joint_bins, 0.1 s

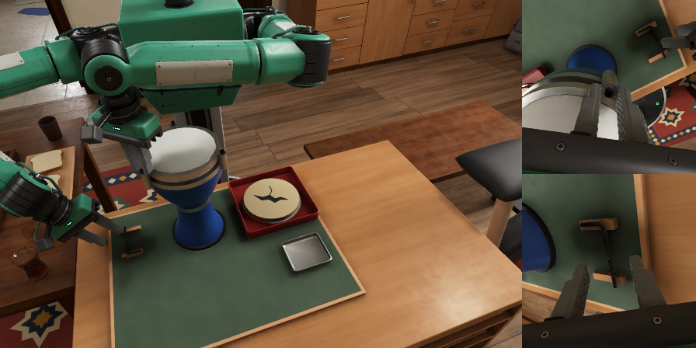R joints 94 68 -111 113 -67 56 27, 498 -259 70, -4 51 -86, 8 -86 -51, 43. L joints 103 -1 -82 78 -78 100 -134, 539 -119 297, -1 0 -100, -57 -82 0, 17. Torso joints 563. Base. Camera 1113 7 753, -72 14 -68, 23 97 -4

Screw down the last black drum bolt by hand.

128 128 128 128 128 128 128 99 130 127 126 127 129 128 154 40 128 128 128 128
